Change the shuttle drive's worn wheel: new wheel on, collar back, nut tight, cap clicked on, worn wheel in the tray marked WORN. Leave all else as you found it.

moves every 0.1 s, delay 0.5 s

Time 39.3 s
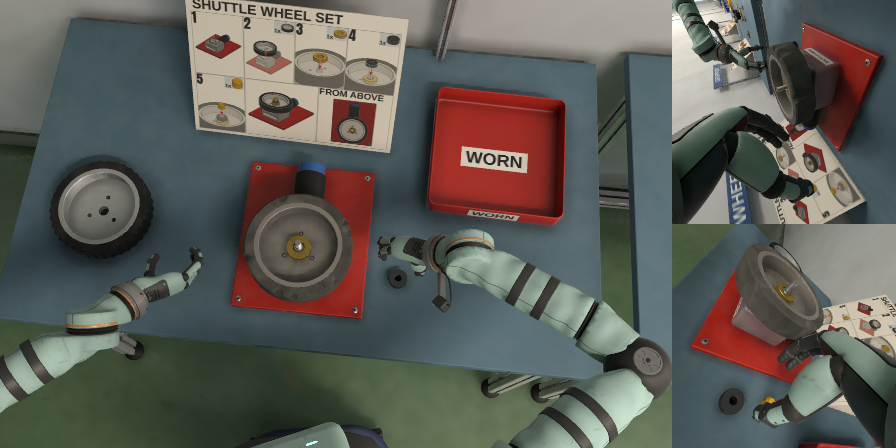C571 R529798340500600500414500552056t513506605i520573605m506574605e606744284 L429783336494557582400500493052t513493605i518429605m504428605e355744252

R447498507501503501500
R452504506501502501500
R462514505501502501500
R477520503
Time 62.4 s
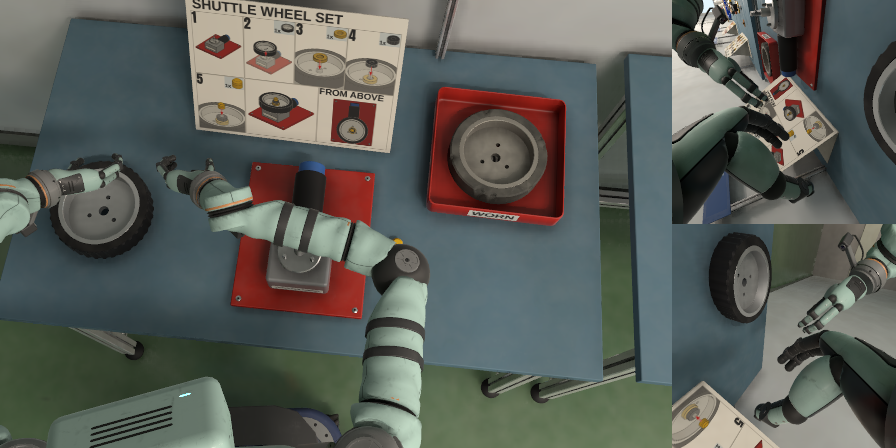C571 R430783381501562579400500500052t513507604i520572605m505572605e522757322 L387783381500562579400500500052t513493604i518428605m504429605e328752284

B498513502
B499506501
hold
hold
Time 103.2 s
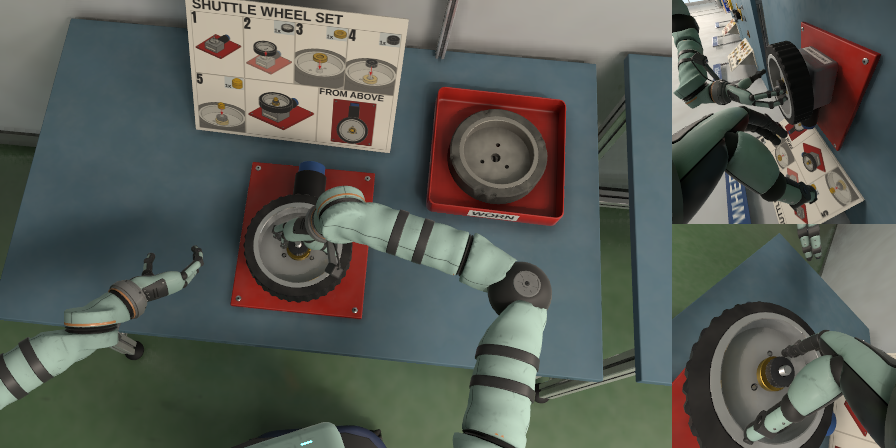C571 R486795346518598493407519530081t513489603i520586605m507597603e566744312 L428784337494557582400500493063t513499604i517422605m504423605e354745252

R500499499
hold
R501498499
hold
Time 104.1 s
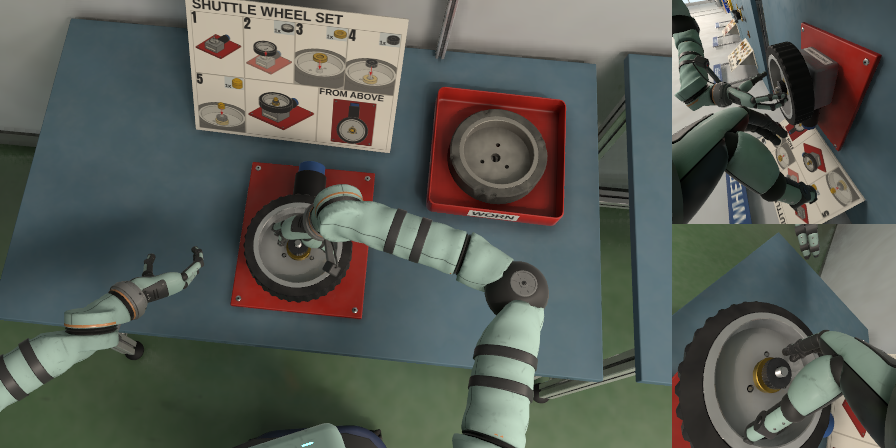C571 R486794346518598494407519530081t513489603i520588605m505590605e566744312 L428783337494557582400500493063t513499604i517422605m504423605e354745252

R508499503
R515499507
R519499508
R520499506
R521499500
R520499494i500494503
R515499486i502492503
R509499479i502492503
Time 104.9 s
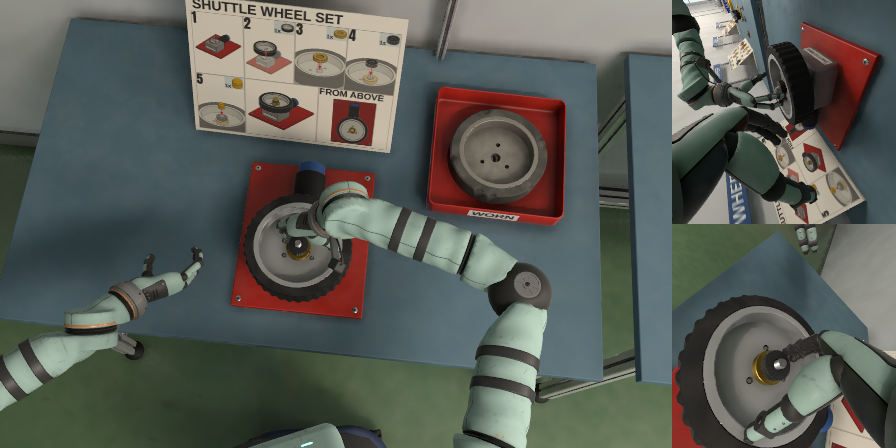C571 R488795348518598494407519530081t513489603i520589604m505590605e567745311 L428783337495557582400501493063t513499604i517422605m504423605e354745252

R501499475i505494502
R493500475i506498501
R487499480i503502500
R482500484i501503499
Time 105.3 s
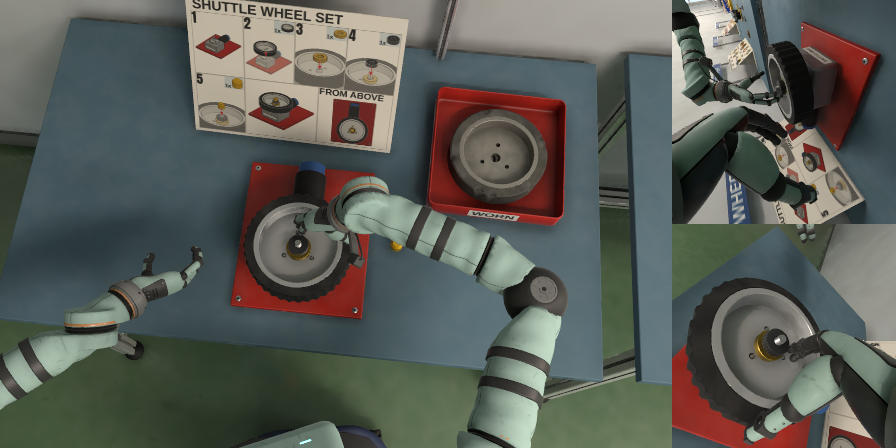C571 R496795349518598494407519531081t513489603i516594602m505590605e574745309 L428783337495557582400501493063t513499604i517422605m504423605e354745252

R478500491i500503499m503508499
R475500500m503511498
R479499513m501510498
R487499521m500502500
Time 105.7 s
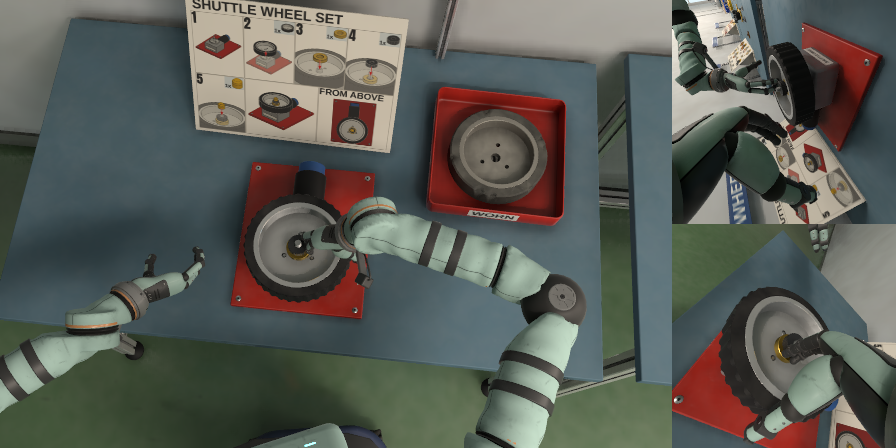C571 R498795341518598495407519531081t513489603i519585605m503586606e578744307 L429783336494557582400500493063t513499604i517422605m504423605e354745252

R496498520m499498500
R501498514t500508501i500494501m499494500
R500500507501497504500t500513501i500489501m499490500
R497502502502493507500t500516501i500486501m499487501
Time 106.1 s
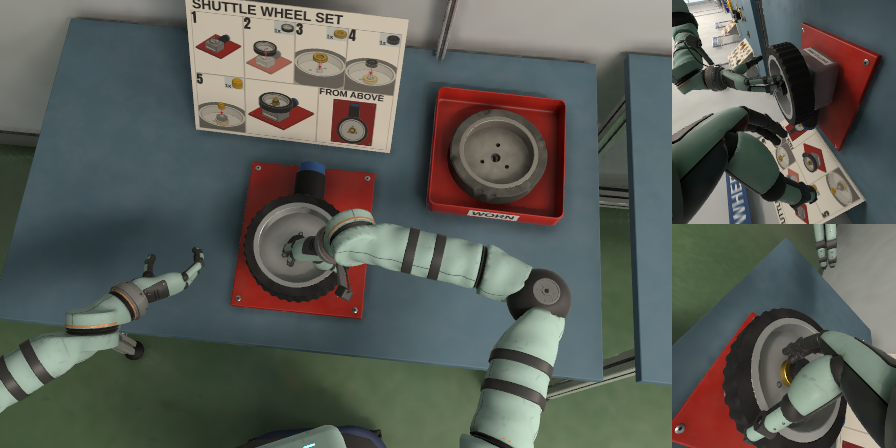C571 R489795337518598494407519531081t513489603i520589604m506589605e572744310 L428783337494557582400500493063t513499604i517422605m504423605e354745252

R496503501503491509500t500512500i500488500m500487500
R495504501503491509500t500506500i500496500m500488500
R496504501502492508500t500503500i500496500m500495500
R497503500501491507500t500503500i500499500m500500501
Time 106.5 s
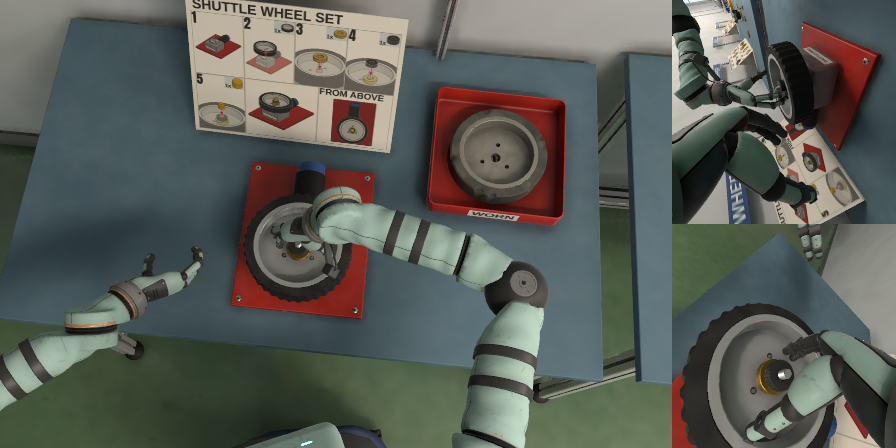C571 R485795346518598494407519530081t513491603i520587605m506590605e566745312 L428783337494557582400500493063t513499604i517422605m504423605e354745252

R499501499501483504500t500507500i500497500m500499500
R501499499500473501500t500501500i500499500m500498500
R501499499500466500500t500499500
R500499499500463500500t500497500
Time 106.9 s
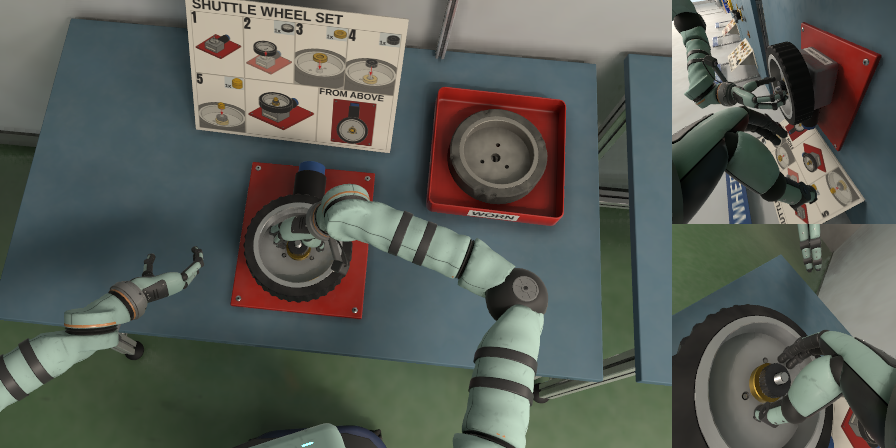C571 R483797347507600498402507519054t513507604i520573605m505574605e567751311 L428783337494557582400500493063t513499604i517422605m504423605e354745252

R500499499500462499500
R501499499500463499500
R501499499500466499500
R501498499500471499500t500503500i500498500m500497500
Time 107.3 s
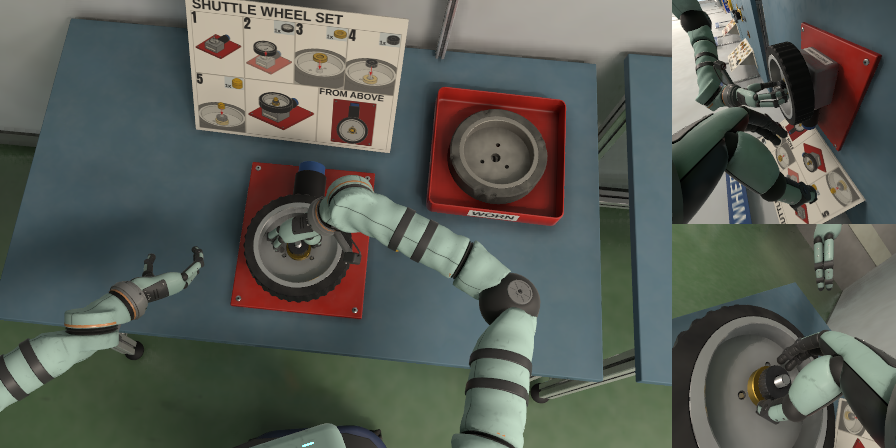C571 R482798347500600500400500492048t513511604i520571605m505572605e564756311 L428783337494557582400500493063t513499604i517422605m504423605e354745252

R501498499501482499500t500509500i500492500m500491500
R501499499t500512500i500488500m500488500
Rt500511500i500488500m500488500
Rt500502500i500499500m500499500
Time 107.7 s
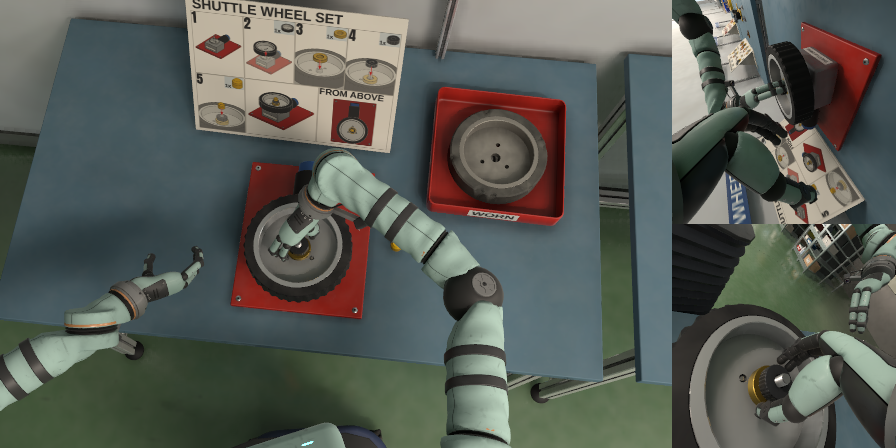C571 R482798347499600499421499439050t513509604i520571605m505571605e550756313 L428783337494557582400500493063t513499604i517422605m504423605e354745252

Rt501510498i499498499m500498498
Rt502519495i499493498m500494497
Rt503522493i499490497m500491496
Rt503522493i499489497m499490496
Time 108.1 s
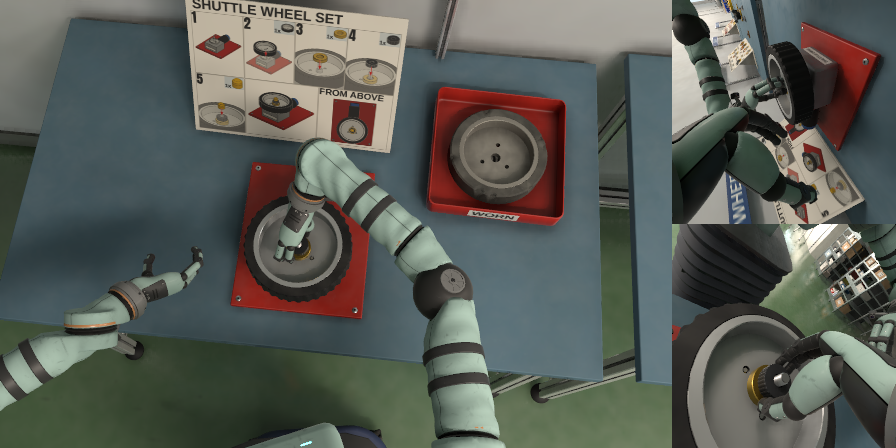C571 R481798348500600500442500419036t513515605i520564606m505564605e540754314 L428783337494557582400500493063t513499604i517422605m504423605e354745252

R501498497500504500500t503523493
R501498498500511500500
R501498498500518501500t504523493m500491497
R501498498500522501500
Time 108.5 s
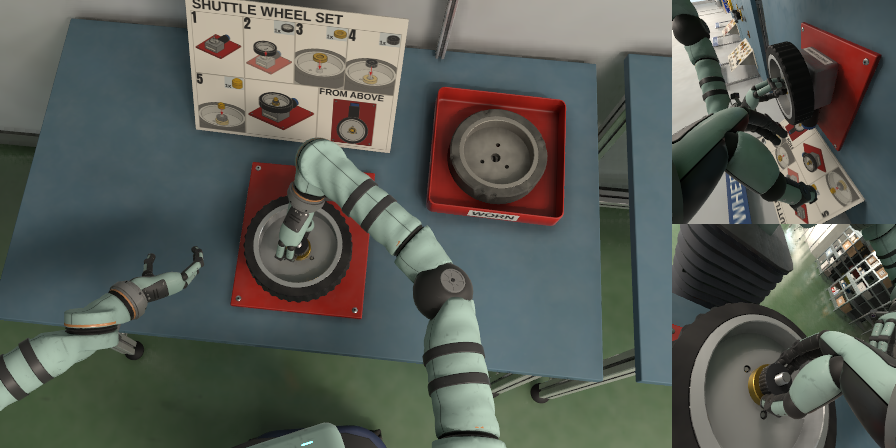C571 R481798348500600500441500419031t512518604i520562605m505561605e540754314 L428783337494557582400500493063t513499604i517422605m504423605e354745252

R501498498500528501500
R500498499500535501500t508523493e534502495
R500497499500539501500
R500497498500541501500
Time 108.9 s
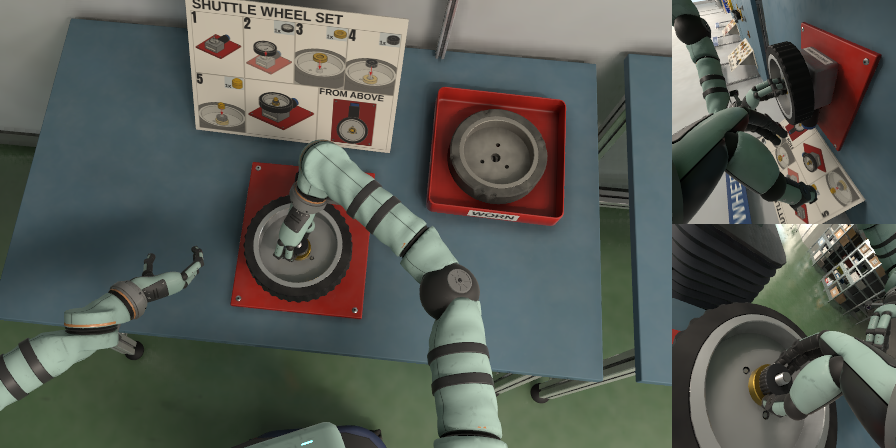C571 R481798348501600500433500426030t511518604i520561605m505561604e543754314 L428783337495557582400500493063t513499604i517422605m504423605e354745252

R500497499500541501500t511523493
R500497498500541501500
R500497497500539501500t515522494i497490498
R500497496500534502500t517522494i497489498
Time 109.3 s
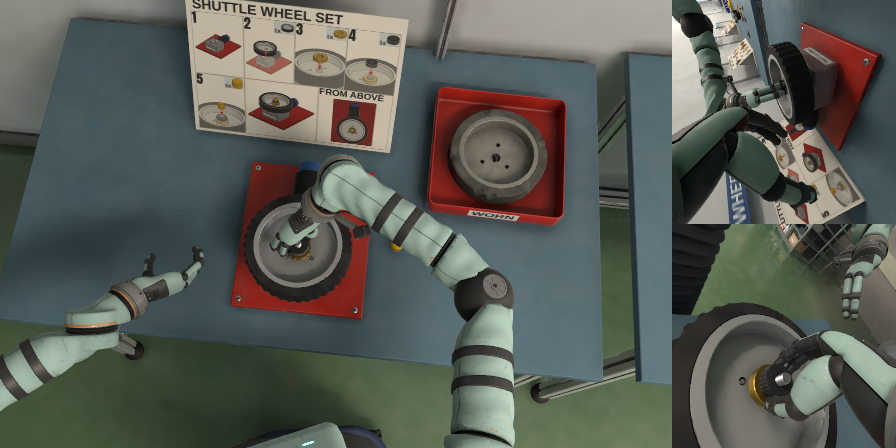C571 R482799348501600500406501465030t508519604i522560605m505561604e556756312 L428783337494557582400500493063t513499604i517422605m504423605e354745252

R499496494501529501500t519520493i497489497
R498496494500524500500
R497496494500520500500t512517495i498490498
R497496494500518500500
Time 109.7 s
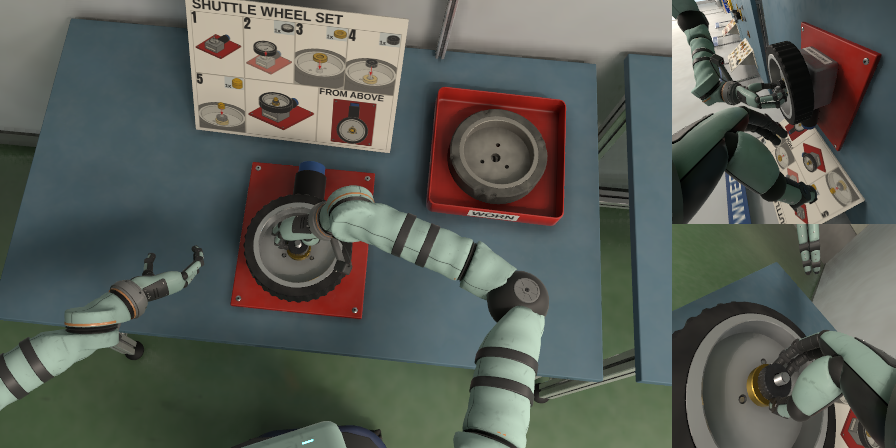C571 R482799348501600500403501526026t504521603i521561605m505559604e568753310 L428783337495557582400500493063t513499604i517422605m504423605e354745252

R496496493500513500500
hold
Rt515520494i498484496m500488497
hold
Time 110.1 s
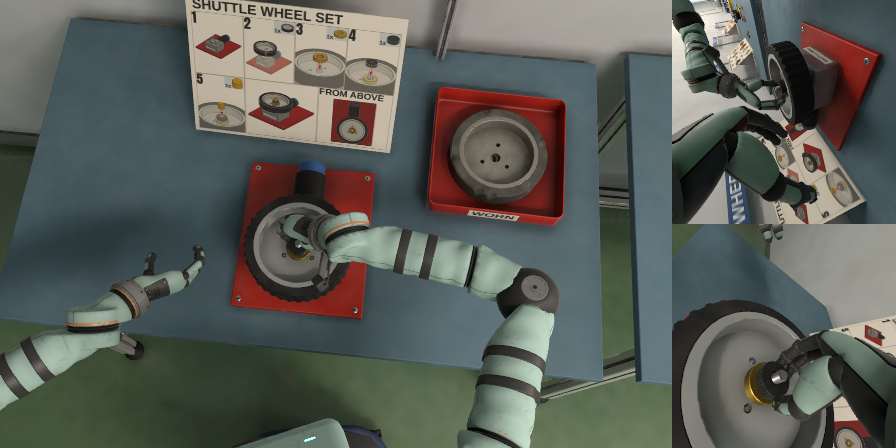C571 R483799349500600500422500562021t503525602i520561605m505556603e571749310 L429783337494557582400500493063t513499604i517422605m504423605e354745252

hold
R497496494t515517496i498487497m499491497
Rt513503501i499497499m500501500
Rt512488503i500508500m500511501
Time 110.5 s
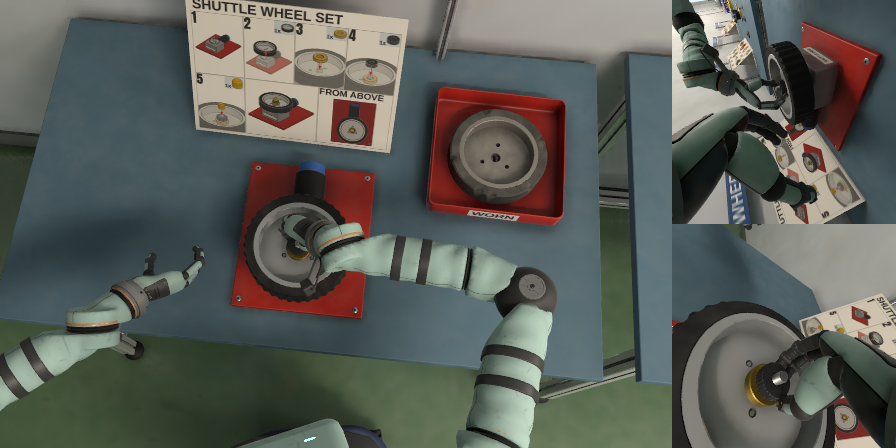C571 R483799349499600500432499573018t499527601i520560605m505556603e570748310 L429783337494557582400500493063t513499604i517422605m504423605e354745252

Rt512482503i500512500m501515501
Rt515481503i500512500m500515501
Rt513487500i500507500m500507500
Rt505496500i500501500m500502500
Rt500501500m500499500
hold
